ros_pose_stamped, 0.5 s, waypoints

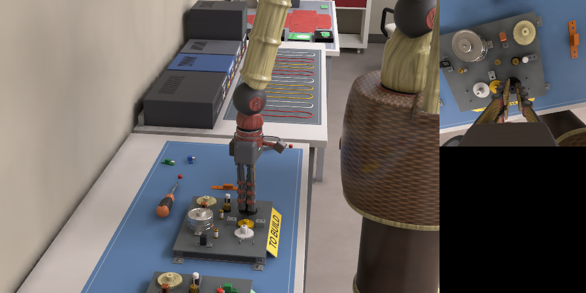R 384 305 68, -1 0 -100, 2 -100 0, 14. Base. Camera -23 1661 847, 31 -86 -41, -94 -34 0
pose: {position: {x: 0.3838, y: 0.3054, z: 0.0684}, orientation: {x: -1.000, y: -0.009, z: 0.004, w: 0.001}}
gripper: {position: 0.0136}
base: {forward: 0.0000, left: 0.0000, turn_left: 0.000}

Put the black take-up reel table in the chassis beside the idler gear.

pose: {position: {x: 0.3841, y: 0.3053, z: 0.0527}, orientation: {x: -1.000, y: -0.009, z: -0.002, w: -0.001}}
gripper: {position: 0.0077}
base: {forward: -0.0001, left: 0.0004, turn_left: 0.000}
